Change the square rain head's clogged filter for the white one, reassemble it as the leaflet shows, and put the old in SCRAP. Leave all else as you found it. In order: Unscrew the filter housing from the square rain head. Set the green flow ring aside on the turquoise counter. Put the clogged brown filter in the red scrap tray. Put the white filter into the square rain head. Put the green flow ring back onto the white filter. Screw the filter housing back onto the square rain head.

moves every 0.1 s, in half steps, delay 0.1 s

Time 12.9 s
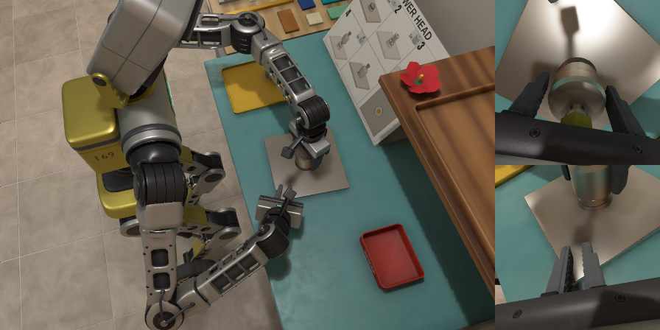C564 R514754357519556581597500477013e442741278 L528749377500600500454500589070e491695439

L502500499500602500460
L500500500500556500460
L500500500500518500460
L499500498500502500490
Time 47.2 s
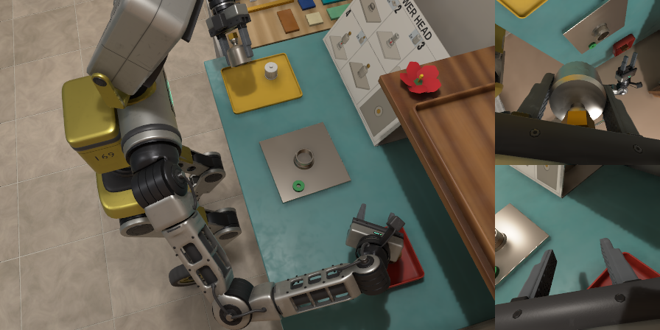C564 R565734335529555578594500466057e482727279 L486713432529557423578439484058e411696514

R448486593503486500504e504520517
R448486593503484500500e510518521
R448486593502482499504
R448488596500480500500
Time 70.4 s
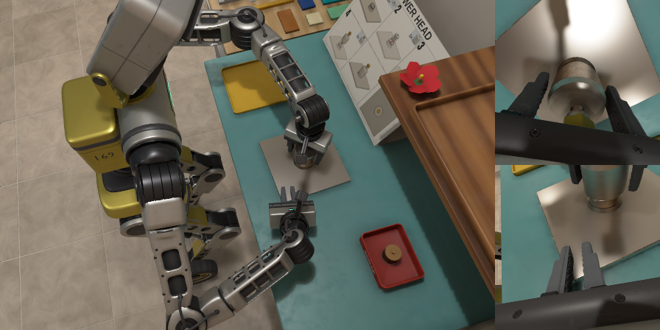C564 R515754356496553585600500505013e456732272 L527749378499600501408499539070e491692440

L500500500500380500500
L500500500500380500500
L502500499500380500500
L502500499500380500500e498510504
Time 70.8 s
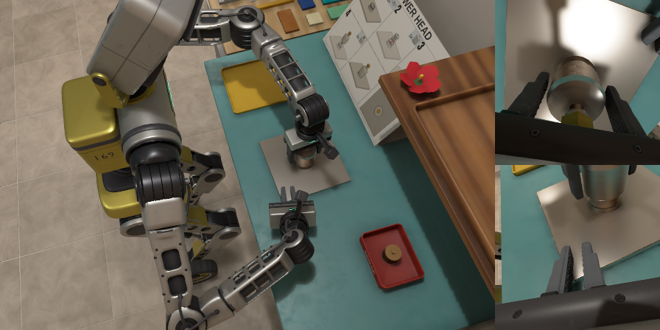C564 R515754356496553585600500505013e456732272 L527749378499600499412499453070e491692440

L500500500500378500500
L500500500500378500500
L502500499500380500500
L502500499500380500500
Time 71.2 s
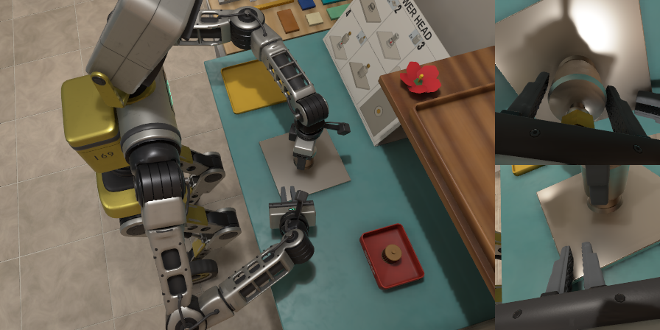C564 R515754356496553585600500505013e456731272 L527748378500600499482499402070e491693441

L500500500500380500500
L500500500500380500500
L500500500500384500460
L500500500500420500460
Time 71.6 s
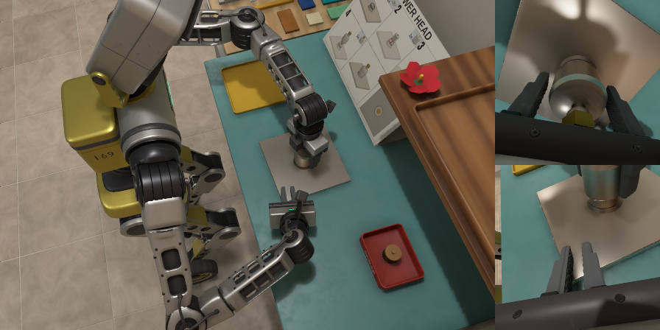C564 R515754356496553585600500505013e456731272 L527748378501600499565499424070e491693441

L500500500500466500460
L500500500500494500490
L500500500500504500490
L500502500500540500490
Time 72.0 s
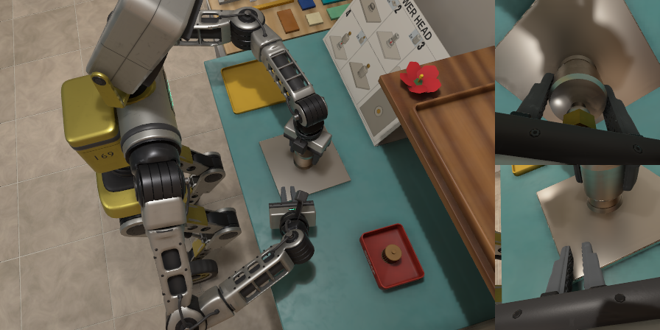C564 R515754356496553585600500505013e456731272 L527748378501600499582499442059e491693441

L500502500500588500500
L500504500500614500500
L500504500500620500500
L502502499500620500500
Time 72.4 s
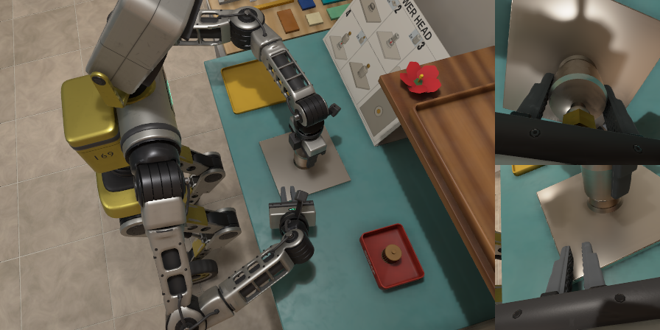C564 R515754356496553585600500505013e456731272 L527748378500600499531499405059e491693441

L502502499498620501500
L502502499498620501500
L502502499498620501500
L500502497498620501500
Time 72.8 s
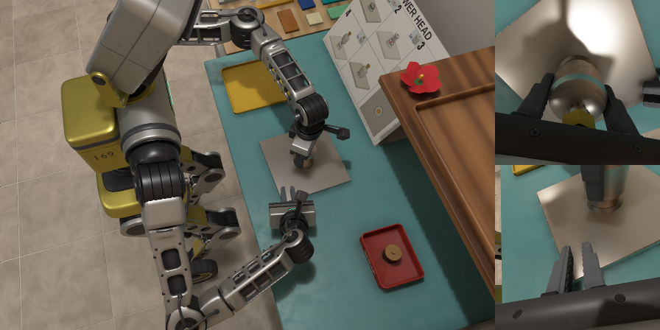C564 R515754356496553585600500505013e456731272 L527748378499600500446499416059e491692441

L500502497498622501500
L500502497498622501500
L499502496498620501500
L499502496498620501500
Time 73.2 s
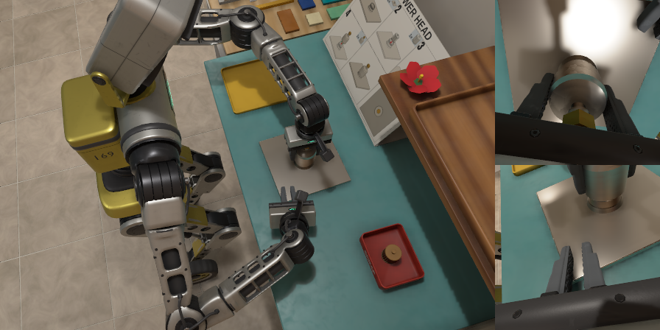C564 R515754356496553585600500505013e456731272 L527749379499600500401499490059e491692441

L499502496500622500500
L499502496501622502500
L497502497501620502500
L497502497501620502500
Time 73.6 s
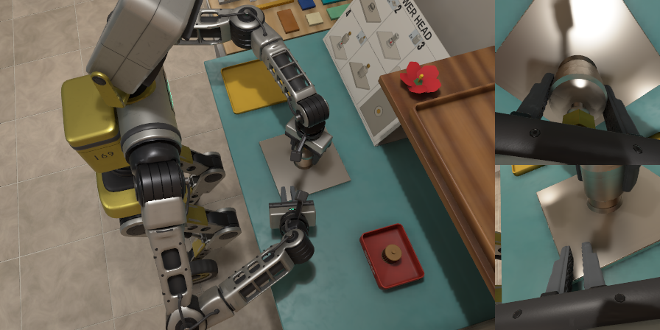C564 R515754356496553585600500505013e456731272 L528749379500600501429500571059e491691440

L497502497501620502500
L496502498501622502500
L496502498501622502500
L496502498501620502500
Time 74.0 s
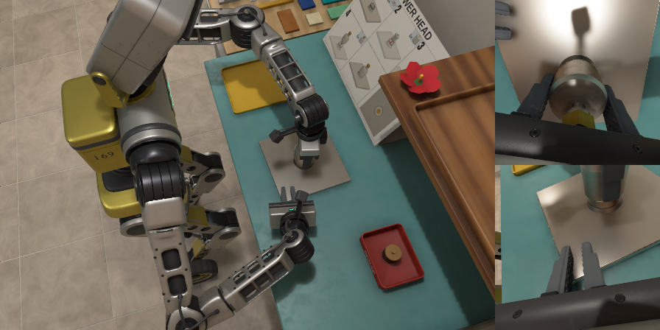C564 R515754356496553585600500505013e456731272 L528749378501600500511500599059e491691440

L496502498501618502500
L497502500503582500500
L496502501503534500500
hold
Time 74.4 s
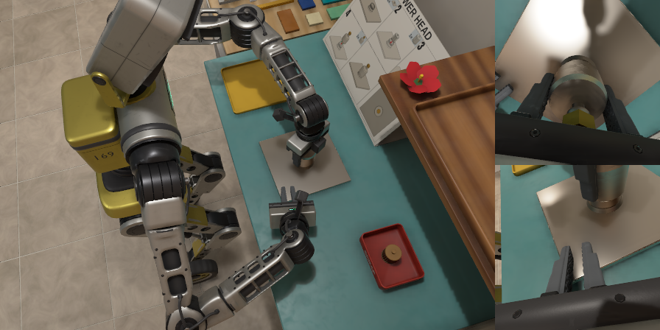C564 R515754356496553585600500505013e456731272 L528749378501600500572500570059e491691440

hold
L500500500500500500500
hold
hold
hold
L500500500500500500500
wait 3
L500500500500500500511
hold
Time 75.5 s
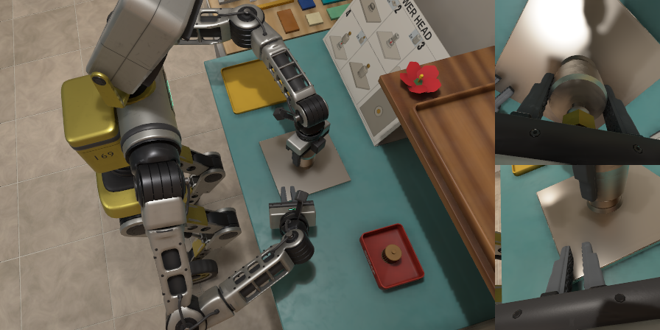C564 R515754356496553585600500505013e456731272 L528749378501600500573500569059e491691440

hold
hold
L500500500500494500500
L500502500503454500500
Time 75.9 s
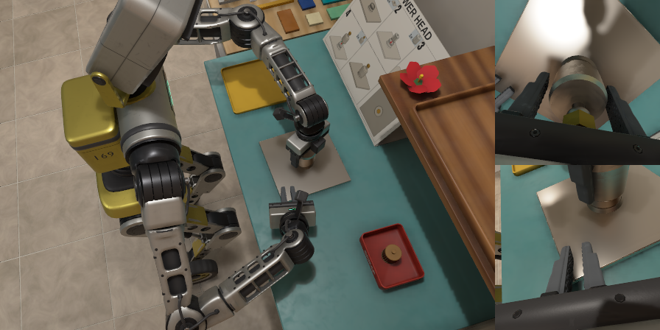C564 R515754356496553585600500505013e456731272 L528749378501600500572500569070e491691441

L498502501503408500500
L498502501500384500500
L498500501500380500500
L500500500500380500500
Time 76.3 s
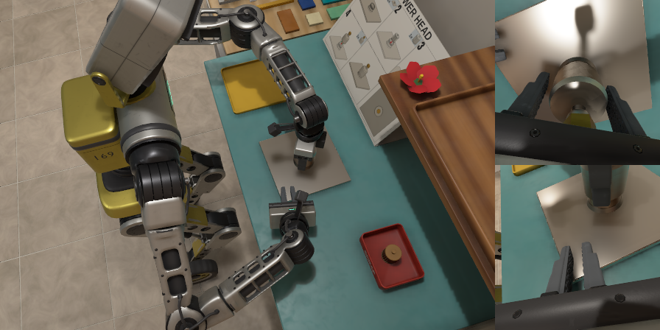C564 R515754356496553585600500505013e456731272 L527749378500600501514499599070e491691440

L502500499500380500500
L500500500500380500500
L500500500500380500500
L500500500500380500500
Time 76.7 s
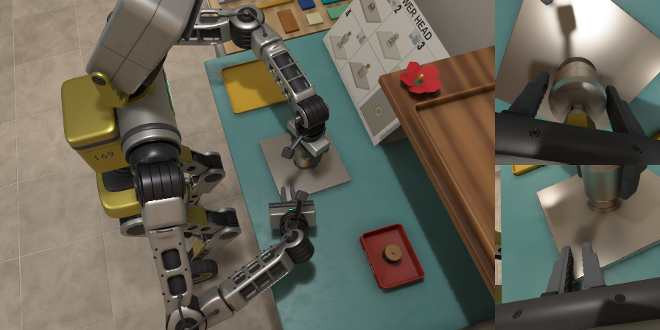C564 R515754356496553585600500505013e456731272 L527749378499600501432499573070e491691440

L500502500499380498500
L500502500499380498500
L500500500500380500500
L502500499500380500500
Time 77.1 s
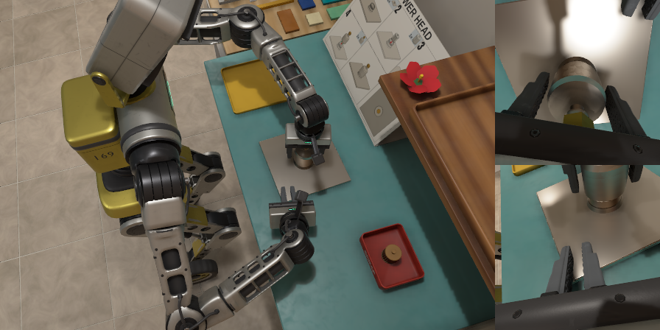C564 R515754356496553585600500505013e456731272 L527749378499600500400499493070e491691440

L500500497500380500500
L500500500500380500500
L500500500500380500500
L502500499500380500500
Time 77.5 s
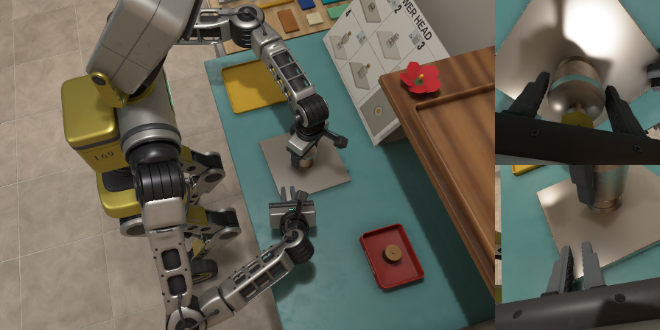C564 R515754356496553585600500505013e456731272 L527749378499600500443499418070e491691440

L502500499500380500500
L500500500500380500500e500506503
L500500500500380500500
L500500500500380500500
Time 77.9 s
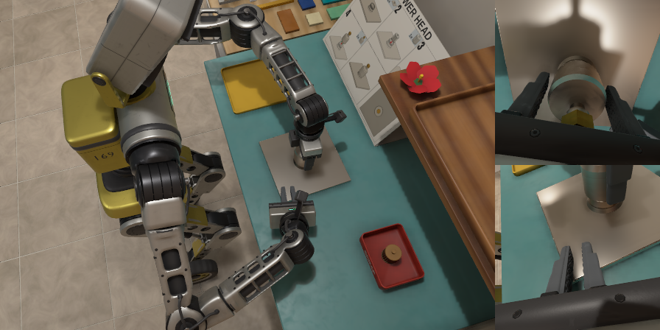C564 R515754356496553585600500505013e456732272 L527749378500600499527499404070e491691441

L500500500500384500460
L501502502500424500460
L501502502500470500460
L501502502500494500490
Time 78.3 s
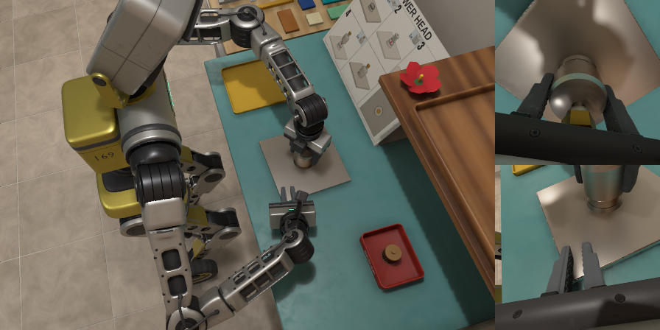C564 R515754356496553585600500505013e456732272 L527749378501600499581499442059e491691441

L501502502500506500490
L501502502500546500490
L501504502500592500500
L501504502500614500500
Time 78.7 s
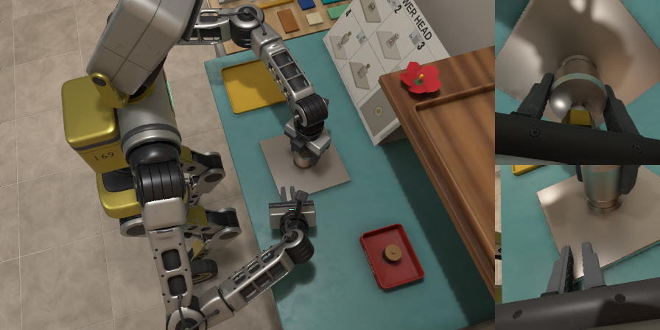C564 R515754356496553585600500505013e456732272 L527749378500600499567499425059e491691441

L503504500500620500500
L502504499500622500500
L502504499499622498500
L502504499500620500500
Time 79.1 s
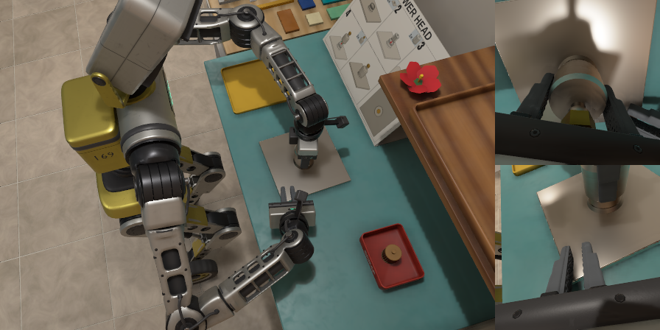C564 R515754356496553585600500505013e456732272 L527749378500600500485500401059e491691441

L503504497498620501500
L502504496498622501500
L502504496498622501500
L502504496498622501500
